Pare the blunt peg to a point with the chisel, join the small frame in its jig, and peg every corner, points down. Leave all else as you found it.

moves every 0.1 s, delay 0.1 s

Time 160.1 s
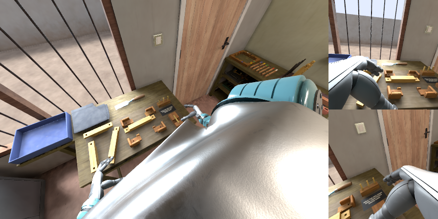C555 R534655355424561524530501595096t515488623i521606624m504606625e591592264 L443647268548566558570512429096t515512623i521394624m504394625e436599154 E456555

hold
E510497
E535489
E568478
E595469
E608465
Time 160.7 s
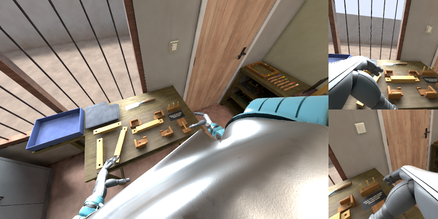C551 R555656346429561537547501588096t515488623i521606624m504606625e595593247 L451648277557566548556512418096t515512623i521394624m504394625e423600165 E466551

E601467
E576475
hold
hold
hold
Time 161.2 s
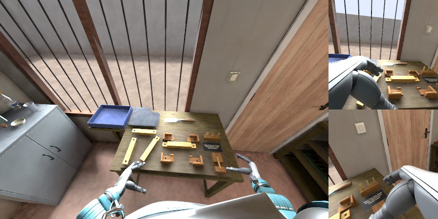C543 R598659310451561563580501561096t515488623i521606624m504606625e593595203 L474651291572566520516512402096t515512623i521394624m504394625e403603201 E491543

hold
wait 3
R499495504500499500500t500505501i500495501m500495500 L496497503500498500500t500496501i500505501m500505500
R497488509499497499500t500510501i500490501m500489500 L491493506500495499500t500490501i500510501m500511500
R495478516499495498500t500511501i500488501m500488500 L484487511500491499500t500490501i500512501m500512500
R493470523499493498500t500512500i500488500m500488500 L477481515500487498500t500488500i500512500m500512500
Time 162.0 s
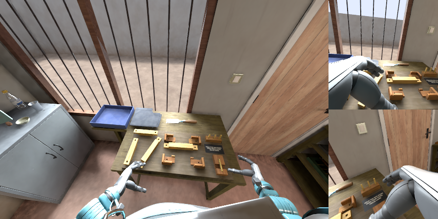C543 R598657311451561562579501561092t515493624i521600625m504601625e593595202 L473650293572566521518511402093t515508624i521400625m504399625e403602202 E491543

R491462529498492498500t500512500i500489500m500488500 L470476519500483498500t500488500i500511500m500512500
R490456533498491497500t500512500i500489500m500488500 L466473522500481497500t500488500i500511500m500512500
R490453535498490497500t500504500i500499500m500499500 L465472524501480497500t500498500i500501500m500501500
R489453536498489497500t501516499i500491499m500496499 L465471525501480498500t500489500i500506500m500503500
R489453536498489497500t500503500i500496500m500496500 L465471525500480498500t500499500i500502500m500503500
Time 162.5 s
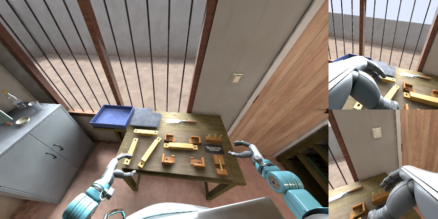C543 R594637325446565553569500572059t515510624i521584626m504584625e603593211 L457637304566563542546510412060t515491624i521416626m504416625e410604195 E491543

R489454535498490497500t500502500i500496500e535481541 L465471525500480497500t500496500i500504500m500505500e520511508
R489454535498490497500t500504500i500496500m500498500e534476544 L465471524500480497500t500496500i500503500m500502500
R489454535498489497500t500499500i500499500m500498500 L465471524501480498500t501482498i500512499m500505499
R489453536498489498500i500501500m500499500 L466471525501480498500t500499500i500502500m500501500
R490454535498490498500i500502500 L466472525500480498500i500498500m500501500e520514532
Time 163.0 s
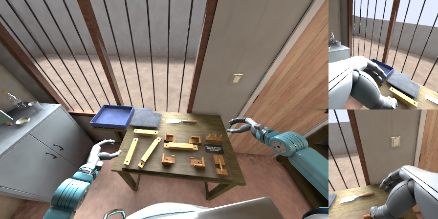C543 R588613343440570539554499584046t516517624i521577625m504580625e620583233 L438622317549560563575507434045t516482624i521423626m504420625e420609200 E491543

R490457533499491497500 L466471525500480497500e507510538
R491462529499492497500 L466471525500480497500e501507543
R493470522499493498500 L465471525500480498500e495503546
R496478516499495499500 L466472525500480498500e496500548
R498489508 L470474522500482498500e491496545
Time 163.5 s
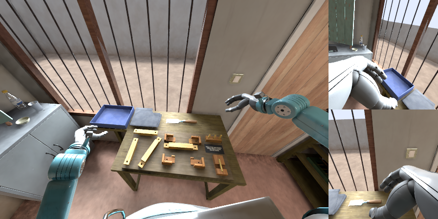C543 R583592358439574527540500592050t515514624i521579625m504580625e629564255 L419607331527558577594503465049t515485625i521421626m504421625e424614220 E491543

R499496503 L475478519500485498500e492494539
L481484514500489499500e496495529
L488489509500493499500
L494495504500496500500
hold
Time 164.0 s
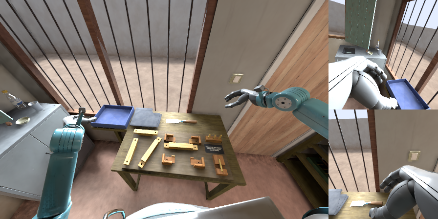C543 R582589361438574525538500592050t515514624i521579625m504580625e629562258 L407597340510558581599500488049t515485625i521421626m504421625e422612238 E491543

hold
hold
B501496505
B505485518
B510470535
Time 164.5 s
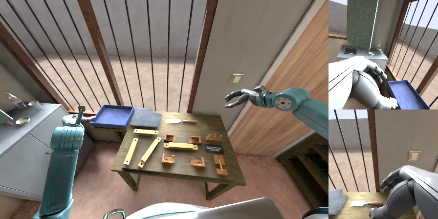C543 R582589361438574525538500592050t515514624i521579625m504580625e629562258 L406596340509558581599500490049t515485625i521421626m504421625e422612239 E491543

B515458550
B518451558
B519450559
B516456552
B512468539
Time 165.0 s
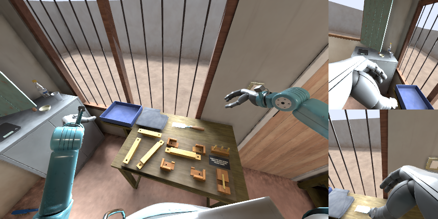C543 R582590361438574525538500592050t515514624i521579625m504580625e628562258 L406596340509558581599500489049t515485625i521421626m504421625e421612239 E491543

B506483522
L497500498
hold
hold
hold
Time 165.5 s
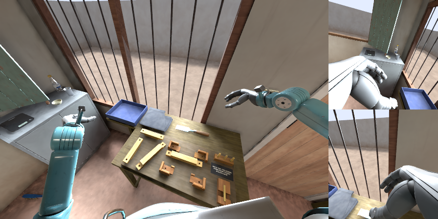C543 R582589361438574525538500592050t515514624i521579625m504580625e629562258 L406596340508558581599500490049t515485625i521421626m504421625e422612239 E491543

hold
hold
hold
hold
R500501500 L500501500
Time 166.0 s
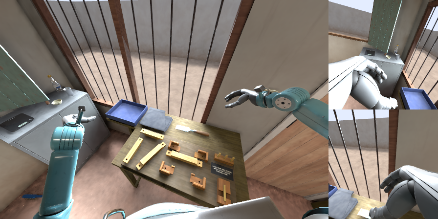C543 R582589361438574525538500592050t515514624i521579625m504580625e629562258 L406596340508558581599500489049t515485625i521421626m504421625e422612239 E491543

R501504501e499506500 L501504501e500504500
R501508500e499512500 L501508500e500508500
R500512500e499517500 L500512500e500513501
R499516500e499521500 L499516500e500516501
R499520500e498524500 L499520500e500520500
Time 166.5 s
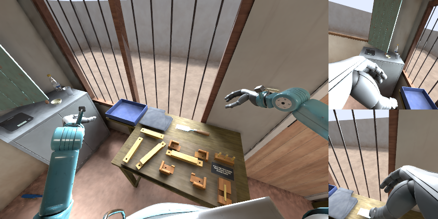C543 R582590361438574525538500592050t515514624i521579625m504580625e628563258 L406596340509558581599500489049t515485625i521421626m504421625e422612239 E491543

R500523500e498526500 L500523500e500522499
R500527500e498528500 L501526500e501523498
R500527500e498528500 L500527500e501523498
R500524500e499526500 L500524500e500522499
R500521500e499524500 L500521500e500521501
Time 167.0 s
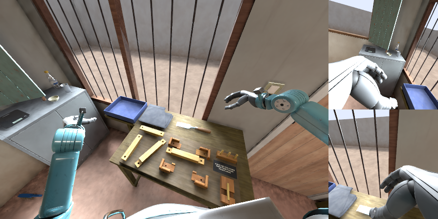C543 R582591360438574525538500592050t515514624i521579625m504580625e627568257 L406598340509558581599500489049t515485625i521421626m504421625e422613237 E491543

R500520500e499523501 L500520500e500521501
R500522500e499524501 L500521500e500522501
R500523500e499525501 L500523500e500522500
R500521500e499524501 L500522500e500522501
R500521500e499523501 L500522500e500522501
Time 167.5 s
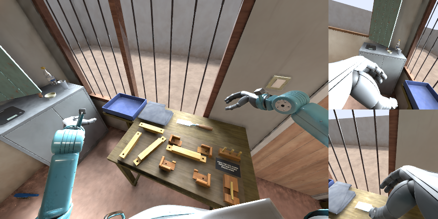C543 R582592359438574525538500592050t515514624i521579625m504580625e627568256 L407598339509558581599500489049t515485625i521421626m504421625e422612236 E491543

R500521500e499523501 L500521500e499522502
R500523500e499524501 L500522500e499522501
R500522500e499524501 L500521500e500522501
R500522500e499525501 L500523500e500522500
R500521500e499524501 L500522500e500522501
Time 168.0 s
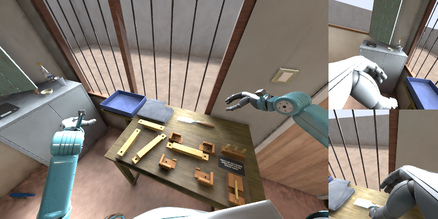C543 R583591358438574525538500592050t515514624i521579625m504580625e627569254 L407598337509558581599500489049t515485625i521421626m504421625e422612235 E491543

R500521500e499523501 L500521500e500522502
R500522500e499524501 L500521501e500522502
R500523500e498525501 L500522501e500522501
R500521500e499524501 L500521500e499522501
R500521500e499524501 L500521500e499522501
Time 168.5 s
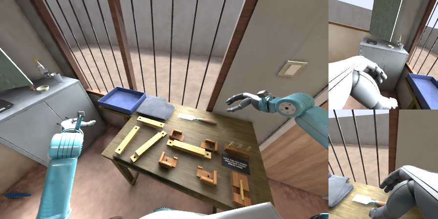C543 R583592355438574525538500592050t515514624i521579625m504580625e627570252 L407598335509558581599500489049t515485625i521421626m504421625e423613233 E491543

R499522500e498525501 L500522500e500522501
R500521501e498525501 L500521500e500522501
R500521500e498525501 L500522500e500522501
R500522500e498526501 L500522500e500522501
R500521500e498525501 L500521500e500522501
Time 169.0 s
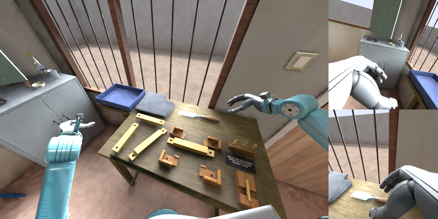C543 R583591353438574525538500592050t515514624i521579625m504580625e626572250 L408598332509558581599500489049t515485625i521421626m504421625e423613231 E491543

R500521500e498525501 L500521500e499522501
R500521500e498526501 L500521500e499522501
R500521500e497527501 L500520500e499522502
R500518500e497526501 L500518500e499522503
R500514500e498524502 L500515500e498521505
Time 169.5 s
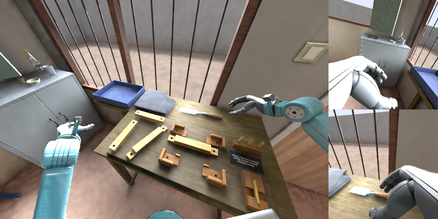C543 R584591350438574525538500592050t515514624i521579625m504580625e626574247 L408598329509558581599500489049t515485625i521421626m504421625e423613228 E491543

R500510499e498519502 L500510500e499516504
R500506500e498512501 L500505500e500508502
R500502500e498505500 L500502499
Re499502500
hold
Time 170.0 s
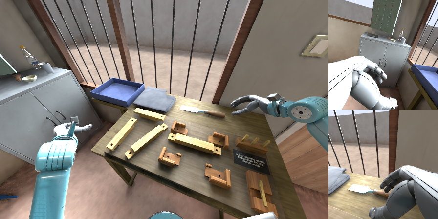C543 R584589347438574525538500592050t515514624i521579625m504580625e625576245 L408595327509558581599500489049t515485625i521421626m504421625e423613227 E491543

R500501500
hold
Rt500499500i500501500m500501500
R501503503t500497500i500503500m500503500
R502507508
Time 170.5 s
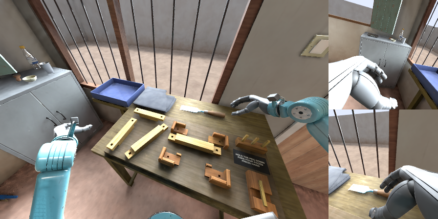C543 R584589347438574525538500592051t515514624i521580625m504580625e625576246 L408596327509558581599500489049t515485625i521421626m504421625e423613227 E491543

R504512517
R506518525
R508524534
R509529539
R510531542
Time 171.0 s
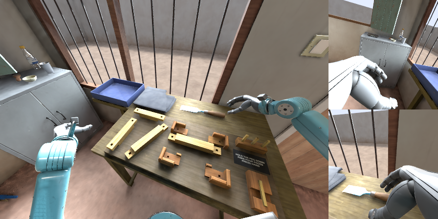C543 R587598360438574525538501593055t515512624i521582625m504582625e624576253 L408596327508558581599500490049t515485625i521421626m504421625e423613227 E491543

R510531543
R509528540
R507525535
R505519526
R504514518
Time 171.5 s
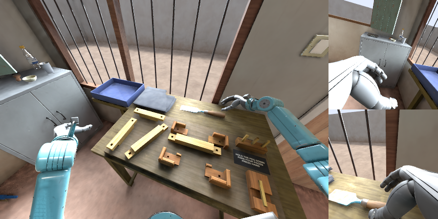C543 R591612379438574525538501593055t515512624i521582625m504582625e613581271 L408596327508558581599500490049t515485625i521421626m504421625e423613227 E491543

R502508509
hold
hold
R499508503
R497517506500499500500
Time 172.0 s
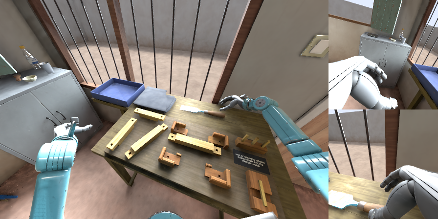C543 R592615383438574525538500592055t515512624i521582625m504582625e609582276 L408596327509558581599500489049t515485625i521421626m504421625e423613227 E491543

R494529510
R493538512500499500500
R494539510500499500500
R496534507
R498525504
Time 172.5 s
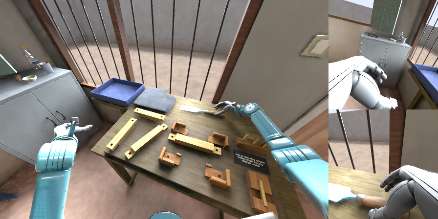C543 R590631388437574524536501593055t515512624i521582625m504582625e600585283 L408596327508558581599500490049t515485625i521421626m504421625e423613227 E491543

R498518501
R499509500
hold
hold
Rt500504500i500497500m500497500
Rt500506500i500495500m500495500
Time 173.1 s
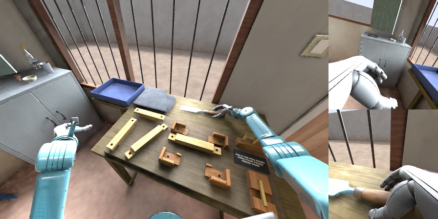C543 R589638388437574524536500593055t515512624i521582625m504582625e595586286 L408596327509558581599500489049t515485625i521421626m504421625e423613227 E491543

Ri500495500m500495500
Rt500504500i500495500m500495500
Rt500504500i500495500m500495500
Ri500495500m500495500
Rt500504500i500495500m500495500
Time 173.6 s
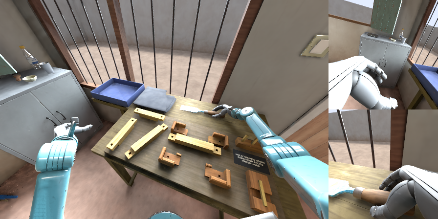C543 R589638388437574524536500593040t515519624i521574625m504574625e595586286 L408596327509558581599500489049t515485625i521421626m504421625e423613227 E491543

Rt500504500i500495500m500495500
Rt500504500i500495500m500495500
Rt500504500i500495500m500495500
Rt499500500i500499500m500495500
Rt500503499i500498499m500500499
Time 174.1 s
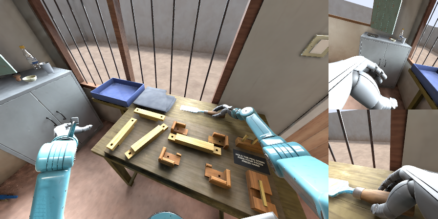C543 R589638388437574524536500593030t515522625i521568626m504568625e595586286 L408596327509558581599500489049t515485625i521421626m504421625e423613227 E491543

Rt500510498i500494498m500499499
Rt501516497i500491498m500497499
Rt501516497i500490498m500495499
Rt501516496i499489497
Ri499488497m500494498
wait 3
R499492500
R498482501
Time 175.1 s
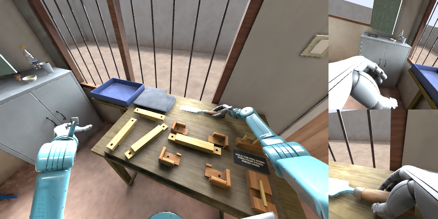C543 R589638388437574524536500593028t515524624i521567625m504567625e595586286 L408596327509558581599500489049t515485625i521421626m504421625e423613227 E491543

R496470502
R494462503
R491459503
R488460504
R486462505
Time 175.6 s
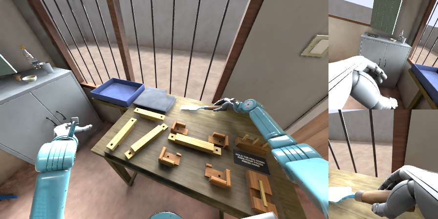C543 R586623389438575524536500593027t515525624i521567626m504566625e600584283 L408596327509558581599500489049t515485625i521421626m504421625e423613227 E491543

R483462507
R481464508501499500500
R479466508
R476467509499500497500
R473468510497500493500
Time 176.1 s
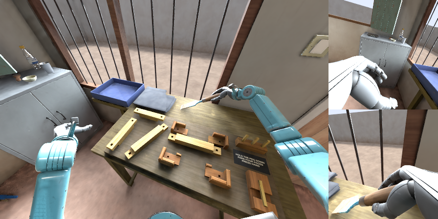C543 R577604393438575524536500593027t515525624i521568626m504566624e601580286 L408596327508558581599500489049t515485625i521421626m504421625e423613227 E491543

R470470511496499488500
R468472512495499485500t503515496m500497499
R467474513494500483500
R467477513493500483500
R470481511494500485500
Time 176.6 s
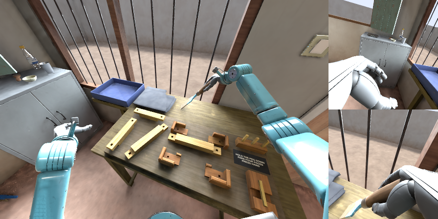C543 R562590399456588517535500594026t515525624i521568626m504565624e591570299 L408596327508558581599500490049t515485625i521421626m504421625e423613227 E491543

R476485508496500488500
R486491505498500493500
hold
hold
hold
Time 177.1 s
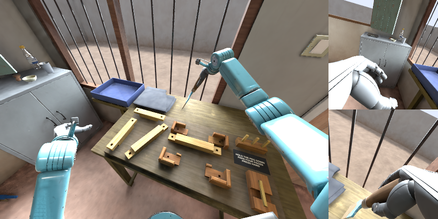C543 R553584402473596510536500593026t515525624i521568626m504565624e579560308 L408596327508558581599500490049t515485625i521421626m504421625e423613227 E491543

hold
R499496498500500498500t502519495i499485495
R498492495499500495500t502520495i499484495m501496500
R496487488497500492500
R495483481496500490500m501496499
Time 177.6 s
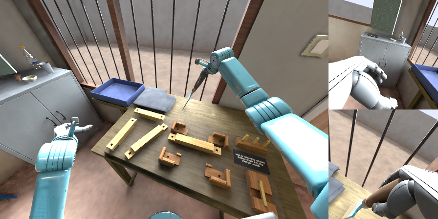C543 R553583401476597509536500593026t515525624i521568626m504565624e579560308 L408596327509558581599500489049t515485625i521421626m504421625e423613227 E491543

R493480472496499488500
R491479466496498487500e507493500
R487479465496494488500
R483480468498490491500
R478481473500485494500
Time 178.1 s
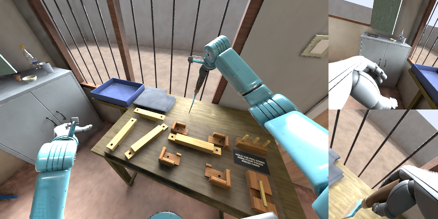C543 R549575387497600503532499595026t514525624i521568626m504566625e581557308 L408596327509558581599500489049t515485625i521421626m504421625e423613227 E491543

R474482479500482496500
R472482482501481498500t504520494m500496499
R470482483501481498500
R471481484502480498500
R471481484502480498500
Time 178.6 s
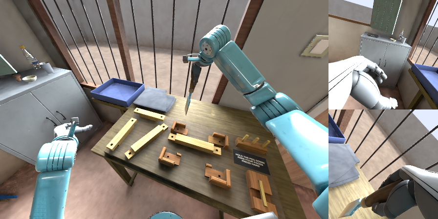C543 R536566376504600504502496600026t515525624i521568626m504566625e581556308 L408596327509558581599500489049t515485625i521421626m504421625e423613227 E491543

R471481484502480498500
R471482483501481498500
R471482483501481498500
R471482484502480499500
R472484484502480499500
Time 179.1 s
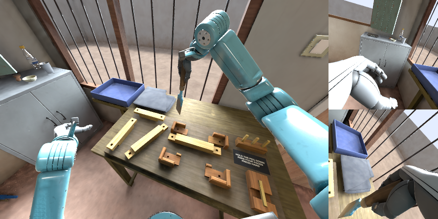C543 R521557367506599509466494594026t516525624i521568626m504566625e577553310 L408596327508558581599500489049t515485625i521421626m504421625e423613227 E491543

R473486484502480498500
R474490485502481498500
R475493486502481498500
R476496486502481498500
R476498486501480498500
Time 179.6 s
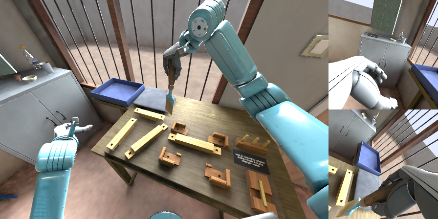C543 R507551360505599515435492576026t516525624i521568626m504566625e571551312 L408596327508558581599500489049t515485625i521421626m504421625e423613227 E491543

R477498486501480498500
R477498487502480498500
R477499487502481498500
R477499487502481498500
R477498486502481498500
